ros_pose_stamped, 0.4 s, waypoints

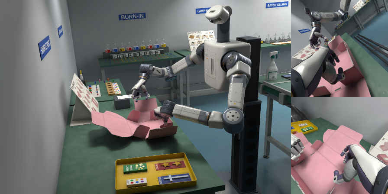R 544 -95 962, -14 42 -90, 94 33 0, 36, tips 15 11 112, 15 83 113, 6 43 74, -10 41 66, -22 39 59. L 456 89 884, 1 -39 -92, -1 92 -39, 10, tips 18 -29 106, 18 -64 107, 6 -43 74, -10 -40 66, -21 -39 60. Base. Camera 815 1592 1544, -16 -94 -31, -98 19 -7
right_pose: {position: {x: 0.5436, y: -0.0949, z: 0.9617}, orientation: {x: -0.563, y: -0.795, z: -0.132, w: 0.183}}
right_gripper: {position: 0.0364}
right_thumb: {thumb_x: 0.0151, thumb_y: 0.0115, thumb_z: 0.1122}
right_index: {index_x: 0.0150, index_y: 0.0827, index_z: 0.1134}
right_middle: {middle_x: 0.0065, middle_y: 0.0432, middle_z: 0.0743}
right_ring: {ring_x: -0.0103, ring_y: 0.0406, ring_z: 0.0660}
right_little: {little_x: -0.0217, little_y: 0.0389, little_z: 0.0595}
left_pose: {position: {x: 0.4561, y: 0.0894, z: 0.8838}, orientation: {x: -0.007, y: 0.980, z: -0.199, w: 0.005}}
left_gripper: {position: 0.0096}
left_thumb: {thumb_x: 0.0176, thumb_y: -0.0292, thumb_z: 0.1062}
left_index: {index_x: 0.0178, index_y: -0.0642, index_z: 0.1073}
left_middle: {middle_x: 0.0064, middle_y: -0.0433, middle_z: 0.0738}
left_ring: {ring_x: -0.0099, ring_y: -0.0403, ring_z: 0.0661}
left_little: {little_x: -0.0214, little_y: -0.0387, little_z: 0.0598}
base: {forward: 0.0000, left: 0.0000, turn_left: 0.000}

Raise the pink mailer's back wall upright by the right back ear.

right_pose: {position: {x: 0.5661, y: -0.1136, z: 0.9651}, orientation: {x: -0.655, y: -0.693, z: -0.178, w: 0.241}}
right_gripper: {position: 0.0366}
right_thumb: {thumb_x: 0.0143, thumb_y: 0.0107, thumb_z: 0.1122}
right_index: {index_x: 0.0149, index_y: 0.0834, index_z: 0.1135}
right_middle: {middle_x: 0.0065, middle_y: 0.0436, middle_z: 0.0739}
right_ring: {ring_x: -0.0103, ring_y: 0.0405, ring_z: 0.0653}
right_little: {little_x: -0.0212, little_y: 0.0394, little_z: 0.0591}
left_pose: {position: {x: 0.4552, y: 0.0894, z: 0.8799}, orientation: {x: -0.007, y: 0.980, z: -0.201, w: 0.003}}
left_gripper: {position: 0.0122}
left_thumb: {thumb_x: 0.0175, thumb_y: -0.0271, thumb_z: 0.1060}
left_index: {index_x: 0.0178, index_y: -0.0641, index_z: 0.1072}
left_middle: {middle_x: 0.0064, middle_y: -0.0434, middle_z: 0.0738}
left_ring: {ring_x: -0.0100, ring_y: -0.0405, ring_z: 0.0661}
left_little: {little_x: -0.0211, little_y: -0.0387, little_z: 0.0598}
